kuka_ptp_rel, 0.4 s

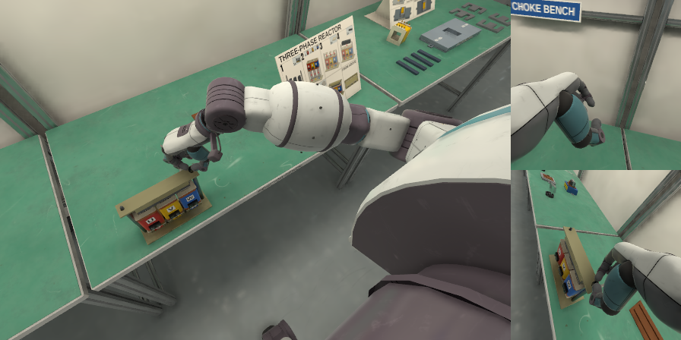R joints 43 50 -44 127 49 -68 14, 539 -118 936, 0 0 -100, 72 70 0, 0, tips 24 44 134, 27 71 136, 9 56 78. L joints 100 83 -98 103 36 -14 99, 758 480 1144, 52 -52 -67, -84 -43 -32, 18, tips 24 -31 134, 25 -86 135, 8 -54 93. Torso joints 536. Base. Camera 128 -41 1500, 45 -32 -83, -58 -82 0

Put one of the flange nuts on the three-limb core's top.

R: PTP_REL {A1 0.01, A2 -0.02, A3 0.00, A4 -0.07, A5 0.04, A6 0.02, A7 -0.04}
R: GRIP(2.7)
R: SET_thumb({thumb_x -1.5, thumb_y -10.2, thumb_z 3.2})
R: SET_index({index_x -0.2, index_y 10.6, index_z 3.3})
R: SET_middle({middle_x 0.0, middle_y 0.0, middle_z 3.1})
L: PTP_REL {A1 -0.01, A2 -0.06, A3 -0.01, A4 -0.06, A5 0.01, A6 0.00, A7 -0.01}
L: GRIP(18.5)
